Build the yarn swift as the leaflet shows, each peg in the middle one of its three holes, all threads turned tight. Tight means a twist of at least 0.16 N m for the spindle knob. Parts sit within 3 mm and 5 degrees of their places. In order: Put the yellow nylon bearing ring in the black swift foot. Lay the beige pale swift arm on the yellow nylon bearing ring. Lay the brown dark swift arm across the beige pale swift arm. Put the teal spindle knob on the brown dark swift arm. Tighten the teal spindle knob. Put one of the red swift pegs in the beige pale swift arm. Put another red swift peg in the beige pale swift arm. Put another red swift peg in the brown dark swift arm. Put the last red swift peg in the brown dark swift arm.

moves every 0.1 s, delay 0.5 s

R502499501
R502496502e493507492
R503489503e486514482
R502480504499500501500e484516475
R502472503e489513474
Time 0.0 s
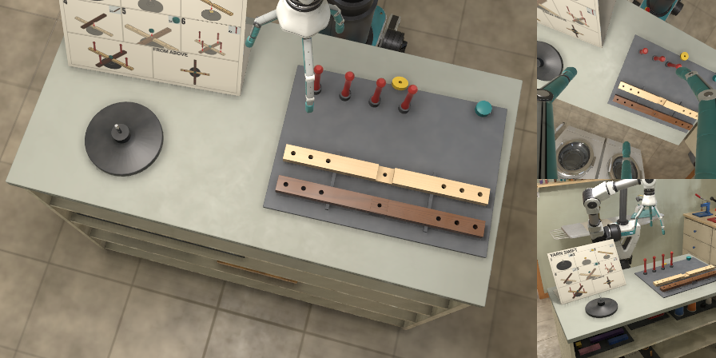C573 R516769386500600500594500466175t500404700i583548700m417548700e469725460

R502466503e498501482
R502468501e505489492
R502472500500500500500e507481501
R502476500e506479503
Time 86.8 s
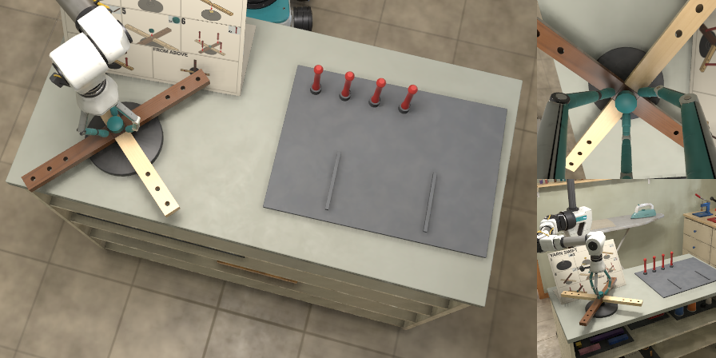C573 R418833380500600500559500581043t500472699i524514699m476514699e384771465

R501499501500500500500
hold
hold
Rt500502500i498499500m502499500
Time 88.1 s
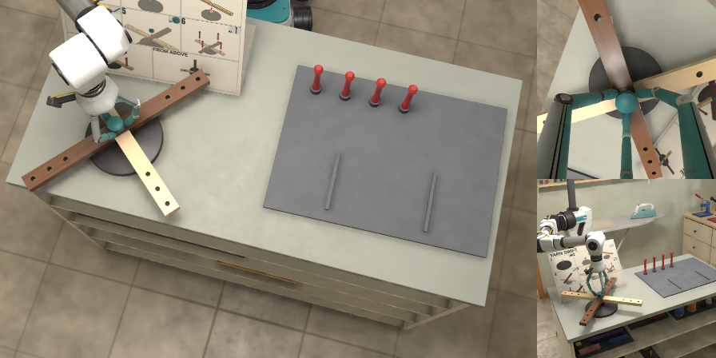C573 R418833380500600500525500597032t500477700i519511700m480511700e383771466

R501498501500503500500
R501498501500522500500m512492496
R501498501500542501500e502498499
R501498501500557501500
R501498501500561500500
R501498502500563500500
R500498502500563500500e501500500
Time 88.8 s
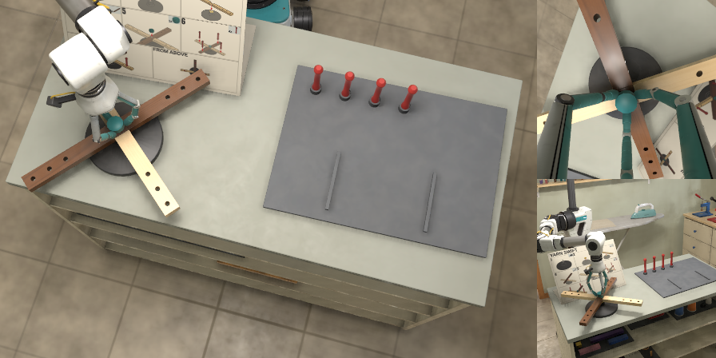C573 R418833380500600500532500595030t500479699i518510699m482512699e383772466

R501498502500563500500m511490496
R501498502500562500500
R501498502500562500500e502500498
R500498501500562500500
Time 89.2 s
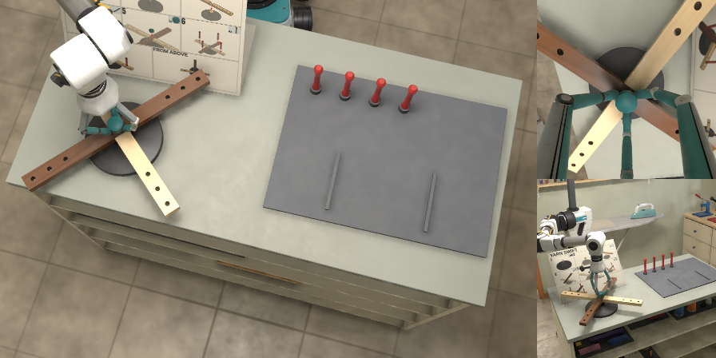C573 R418833380500600500587500549030t500479699i518510699m482512699e384772465

R500498501500563500500t500512497i486491495m514490495
R500498502500563500500i485490495m514489495
R501498502500563500500e502500498
R501498502500563500500t500513496i484490494m515488494
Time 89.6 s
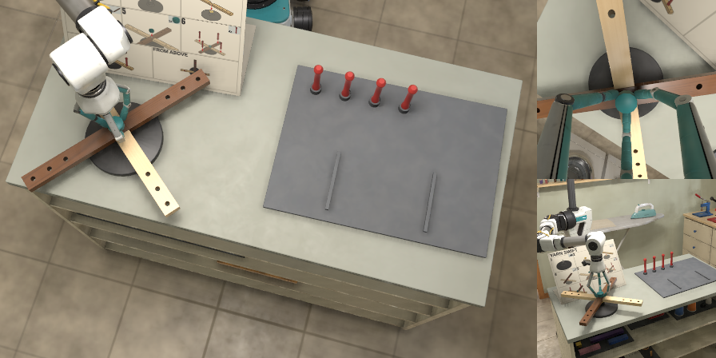C573 R418833380500600500596500473030t500479699i518511699m481511699e384771466

R501497502500563500500t500514496i482488493m517487494
R501498502500562500500e501500499
R501498502500562500500
R501497502500562500500
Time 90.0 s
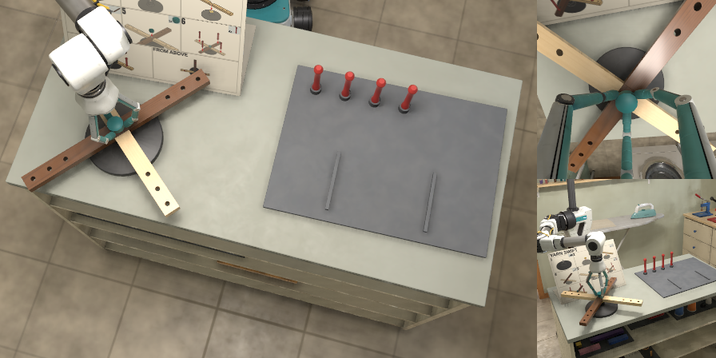C573 R418833380500600500549500413029t500479699i518511699m482511699e384772466

R501497502500563500500
R501498502500563500500e502500498
R501498502500563500500
R501497502500562500500i481489493m515486494
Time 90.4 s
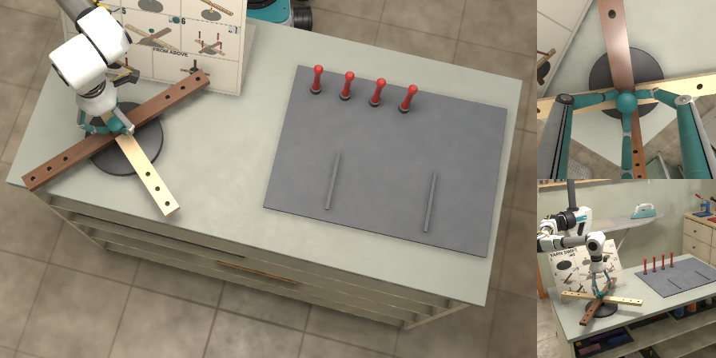C573 R418833380500600500473500404029t500480699i518510699m482511699e383771466

R501497502500562500500e502500498
R501497501500563500500t500513496i483490494m513487494
R502497502500563500500t500515496i482489493m515487494
R502498502500559500500
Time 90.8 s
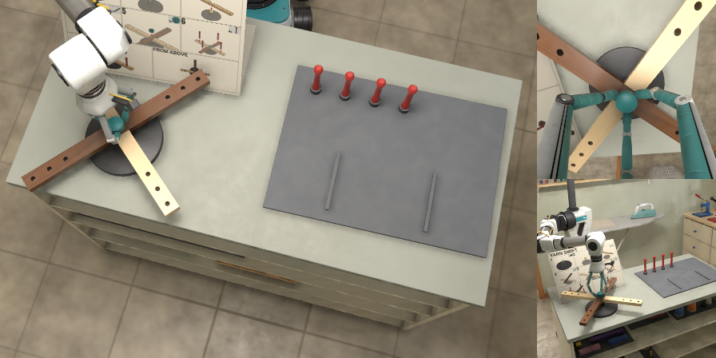C573 R418833380500600500413500451029t500479699i518510699m483511699e383771466

R501497501500541501500t500515495e502499499
hold
R501497501
R501497501499501500500
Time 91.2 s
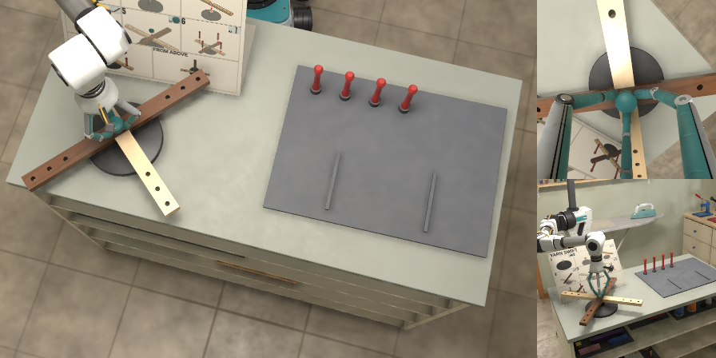C573 R418833380501600500404501527029t500479699i518510699m482510699e383772466

hold
hold
R501498502500500500500t500511497i487491495m512490495
R501498502500499500500t500504499i496497499m504497499
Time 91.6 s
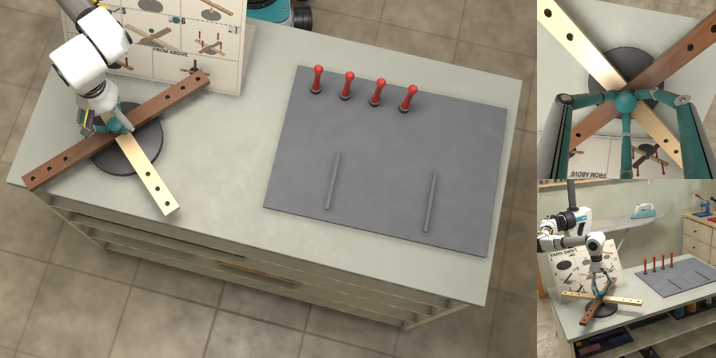C573 R418833380500600500420500559029t500479699i517510699m482510699e384771465

R501498501500492500500t500499500i501500500m499500500
R501499501500481500500t500499500i501501500m499501500
R502499501500463500500t500499500i501501500m499501500
R501499502500448500500t500498500i502500500m499501500
R501499502500439500500t500495500i505502500m496502500e502500498
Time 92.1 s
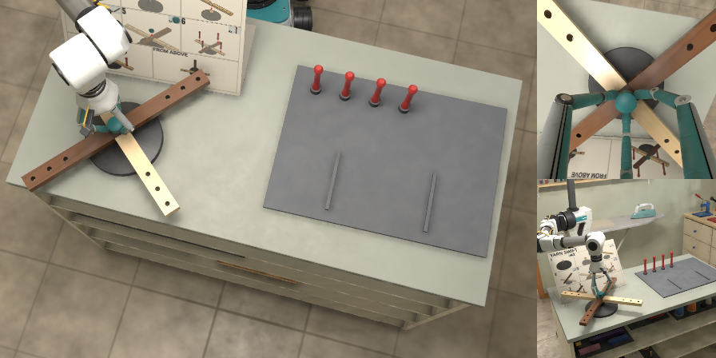C573 R418833380500600500419500559030t500478699i518510699m481511699e383771466

R501499502500435500500t500495500i505502500m496502500
R501498501500434500500t500497500m497502500
R501498501500434500500e502500499
R501499501500435500500
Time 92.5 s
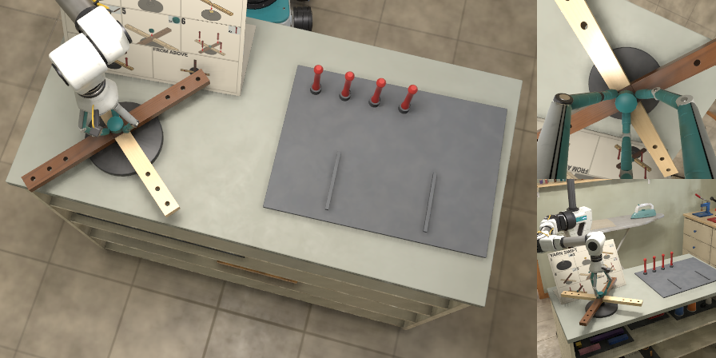C573 R418833380500600500403500524035t500476699i520512700m480512699e383772465

R501498501500435500500
R501498501500434500500e502500499
R501498501500434500500
R501498501500434500500
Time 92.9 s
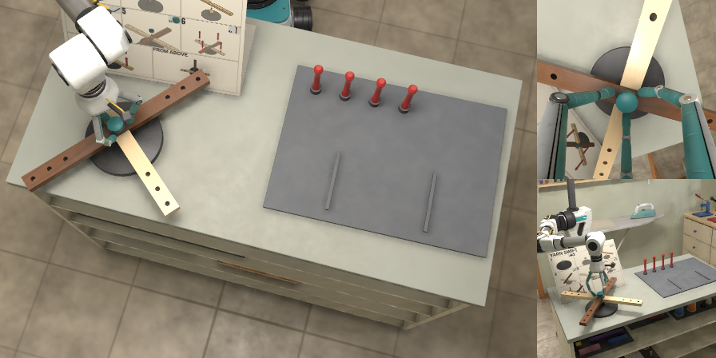C573 R418834380500600500416500445044t500471699i525514700m476514699e384772465

R501499502500434500500e501500499
R501499501500434500500
R501498501500434500500
R501498502500435500500
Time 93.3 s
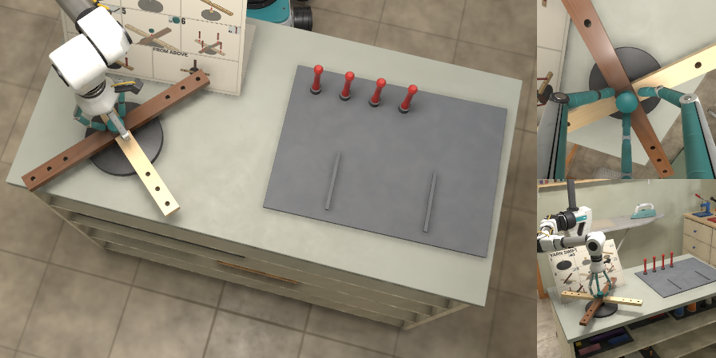C573 R418833380500600500483500401044t500471699i525514700m475514699e384771465

R501499502500435500500e501500500
R501499502500434500500
R501498501500434500500
R502499501500434500500
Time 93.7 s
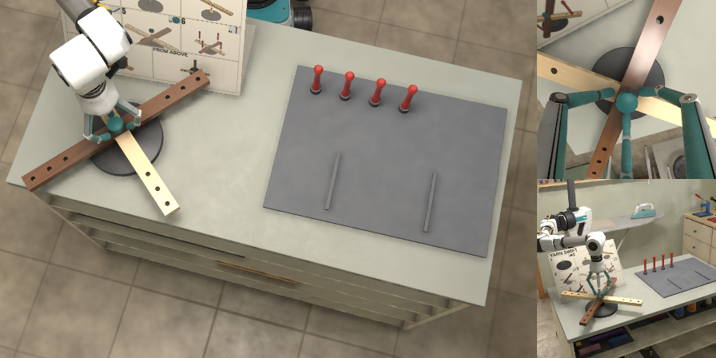C573 R418833380500600500561500421044t500471699i525514700m475514699e384771465

R501499501499435500500e500500499
R501498501499434500500
R501497502499434500500
R501498501500434500500e501500500
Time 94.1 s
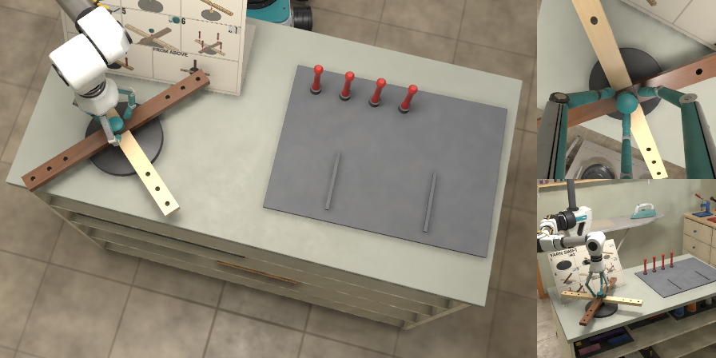C573 R418833380500600500600500491044t500471699i525514700m475514699e384771465

R501499501500438501500
R501499501500457501500
hold
hold
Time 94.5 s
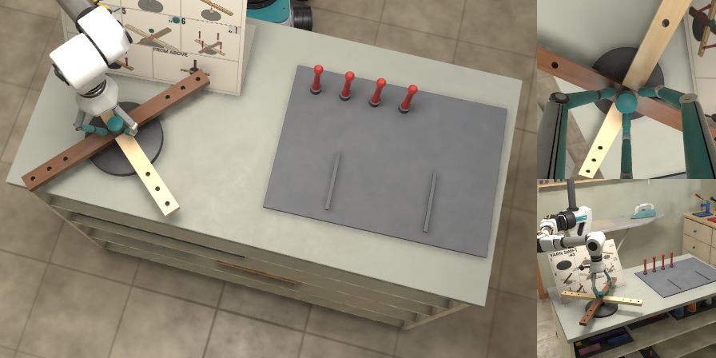C573 R418833380500600500574500567044t500471699i525514700m475514699e383771466

hold
R501498501
hold
hold
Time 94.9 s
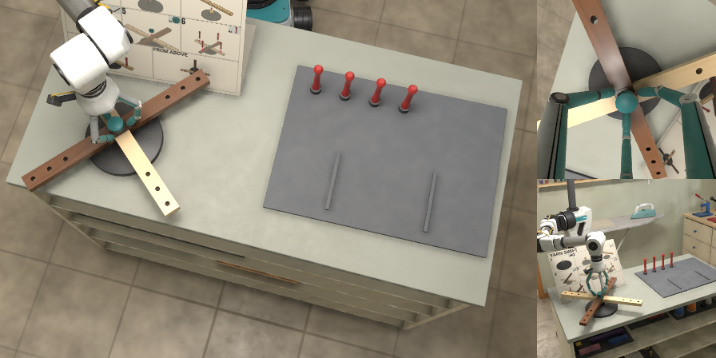C573 R418834380500600500525500597044t500471699i525514700m475514699e384771466

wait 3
R501498502t500504500i495497500m504498500
hold
Rt500504500i495497500m504498500
R501498501t500504500i495497500m504498500
Rt500504500i495497500m504498500
Rt500499500i499500500m504497500
Rt500504499i494497498m505497498
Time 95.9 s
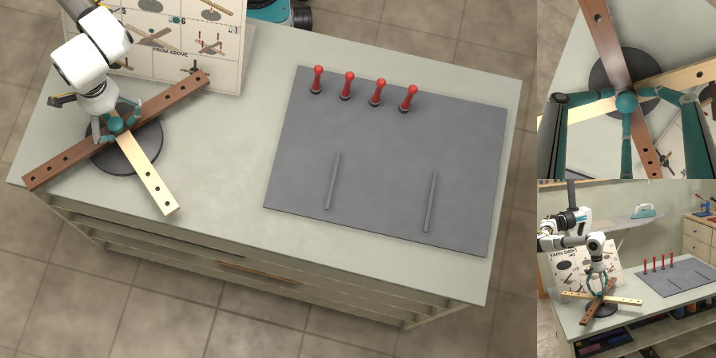C573 R418833380500600500525500597039t500474699i522513700m478513699e383771466

Rt500510497i487492495m512493496
Rt500512496i485491494m513493495
Rt500510497
R502498501500511500500i486492495m513492495
R502498501500532500500
R502498501500551500500e502500499
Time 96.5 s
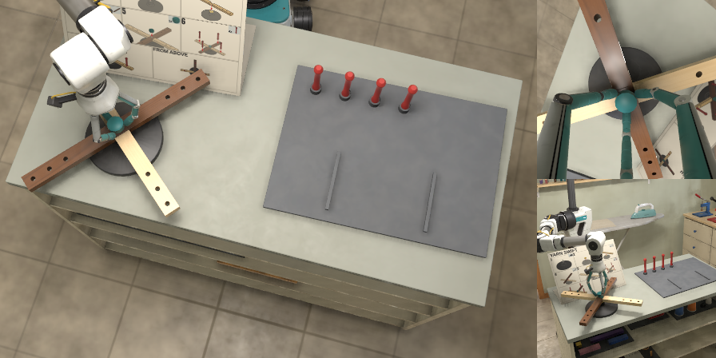C573 R418833380500600500525500597030t500478699i518510700m482511699e384771466

R501498501499560500500
R501498501499562500500
R501498501500562500500i484494495m511491496e502500499
R501498501500563500500
R501498501500563500500
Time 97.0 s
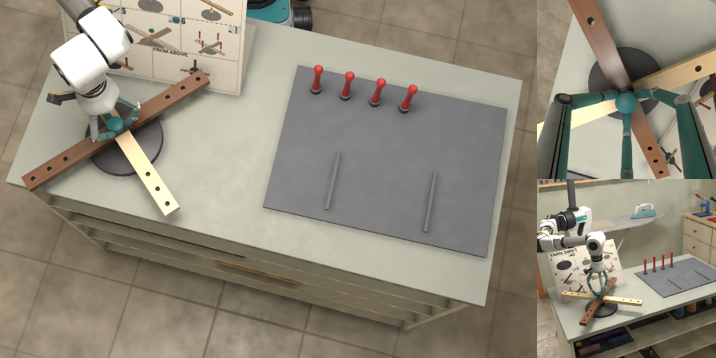C573 R418834380500600500547500588029t500478699i518509699m483511699e384771465

R501498501500563500500
R501498501500562500500e501500500
R501498501500562500500
R501497502500562500500
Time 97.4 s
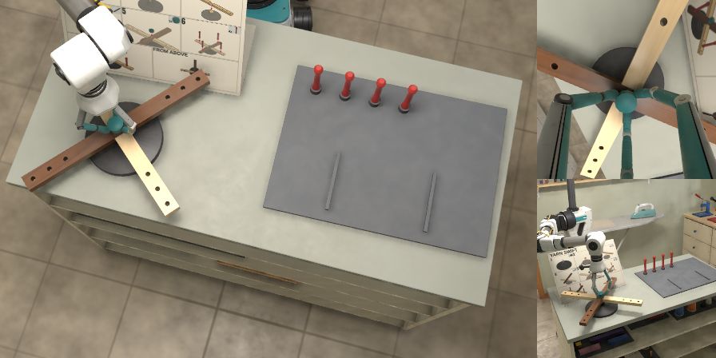C573 R418834380500600500595500531029t500478699i518509699m482511699e384771465

R501498502500563500500e502500498
R501498502500563500500
R501497502500563500500
R500498502500563500500
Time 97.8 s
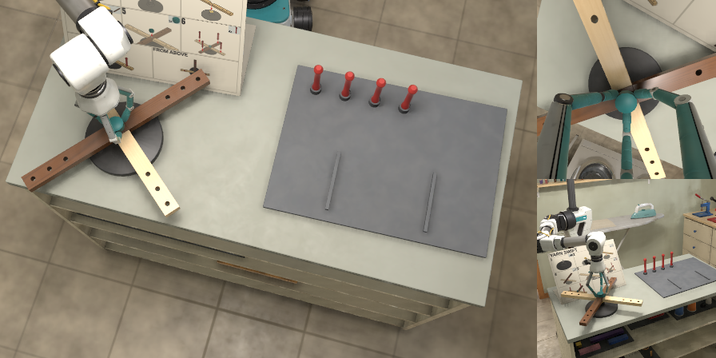C573 R419834380500600500589500455029t500478699i518510699m482511699e384771465

R500498502500562500500i484493495m514490495e501500499
R501498502500562501500t500511497i482492494m516489494
R501497502500563501500t500513496i480491493m518488493
R501498502500563500500i479490492e501500499
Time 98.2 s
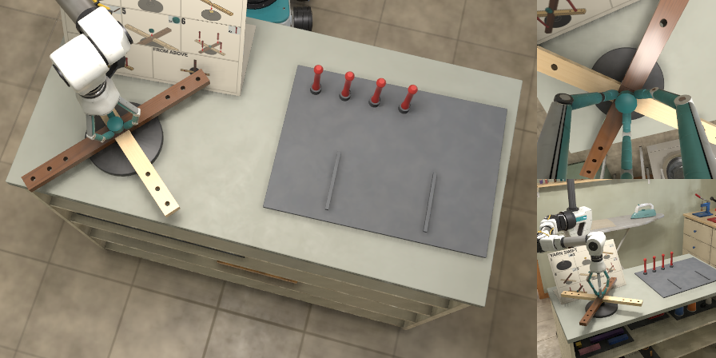C573 R419834380500600500531500405030t500478699i517510699m482511699e384771465

R501497502500563500500m518487492
R500497502500562500500
R501497502500562500500
R501497502500563500500e500500501
